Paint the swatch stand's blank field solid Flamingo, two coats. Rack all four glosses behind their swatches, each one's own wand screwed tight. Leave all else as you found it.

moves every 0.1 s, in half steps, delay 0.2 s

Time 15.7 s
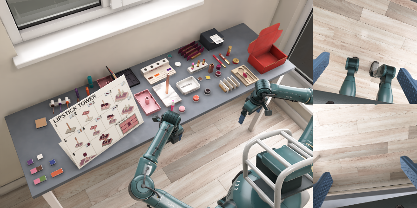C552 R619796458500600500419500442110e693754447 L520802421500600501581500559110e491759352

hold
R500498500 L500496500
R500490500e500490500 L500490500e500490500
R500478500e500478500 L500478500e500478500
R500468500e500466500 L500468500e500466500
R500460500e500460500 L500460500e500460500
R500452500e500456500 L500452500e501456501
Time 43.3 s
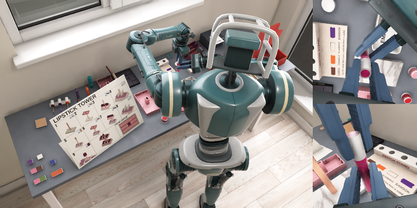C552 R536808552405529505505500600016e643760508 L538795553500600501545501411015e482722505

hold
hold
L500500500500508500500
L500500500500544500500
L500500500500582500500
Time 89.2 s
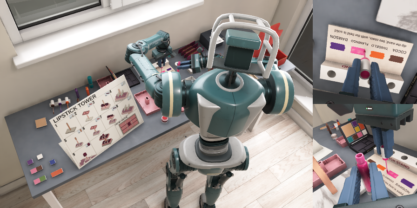C552 R536808552405529505505500600016e643759508 L514818566502600501416502445016e479738503

L513508510
L511508508
L510508507
L510508507
L511508508
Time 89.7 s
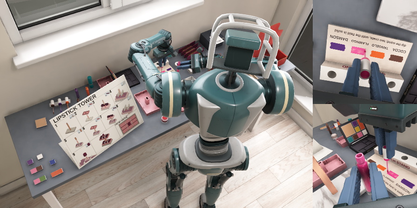C552 R536807552405529505505500600016e643759508 L516818567499600499416498445016e484738505

L511508508
L511508508
L510508507
L511508505
L511508505
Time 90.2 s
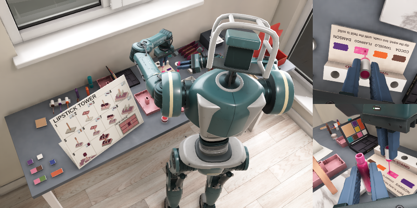C552 R536807552405529505505500600016e643759508 L517818568498600499416498445016e486738506

L513508507
L513508507
L511508505
L511508505
hold
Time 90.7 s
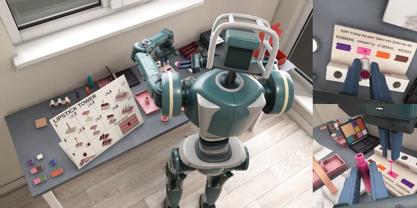C552 R536807552405529505505500600016e643759508 L518818569498600499416498445016e487739506

hold
hold
L509508506
L510506507
L511506505
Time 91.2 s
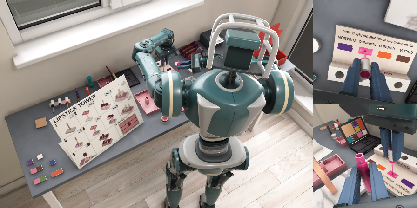C552 R536807552405529505505500600016e643759508 L519818569498600499416498445016e488739507

L511506505
L511506505
L511506505
L510506507
L510506507
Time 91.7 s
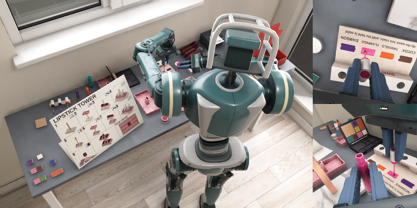C552 R536807552405529505505500600016e643759508 L520818571499600499416499445016e489739507

L509506506
L510506504
L511506505
L511506505
L511506505
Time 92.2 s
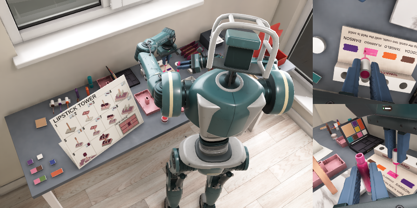C552 R536807552405529505505500600016e643759508 L521818571499600499416499445016e491740508

hold
L497506497
L486506492
L484506490
L486506492
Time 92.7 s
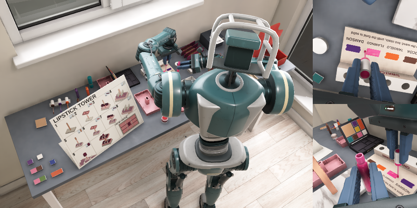C552 R536808552405529505505500600016e643759508 L522818572500600500416500445016e489739507

L487506493
hold
L489506495
L487506493
L487506493
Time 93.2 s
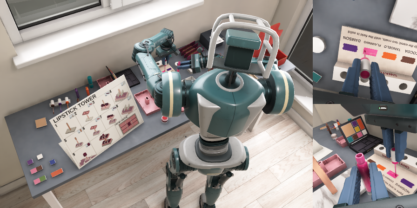C552 R536808552405529505505500600016e643759508 L520818571502600501416502445016e487739506

L489506495
L489506495
L489506495
L490508493
L490508493
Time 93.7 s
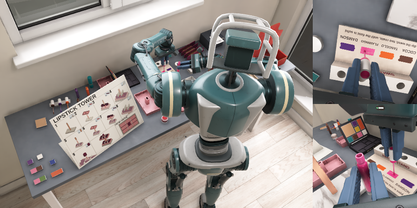C552 R536808552405529505505500600016e643759508 L518818570502600501416502445016e485739506

L487508493
L487508493
L487508493
L487508493
L487508493
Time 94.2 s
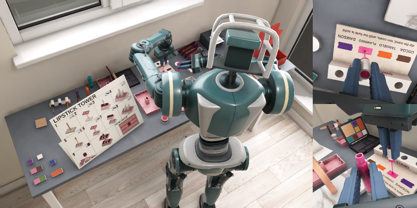C552 R536808552405529505505500600016e643759508 L517818569502600501416502445016e484739505

L487508493
L487508493
L487508493
L487508493
L487508493
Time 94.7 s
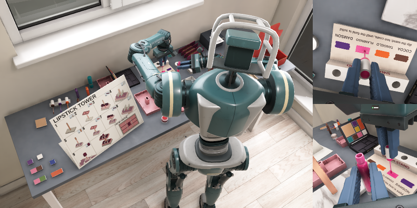C552 R536808552405529505505500600016e643759508 L516818569502600501416502445016e482738505

L487508493
L487508493
L487508493
L487508493
L489508492
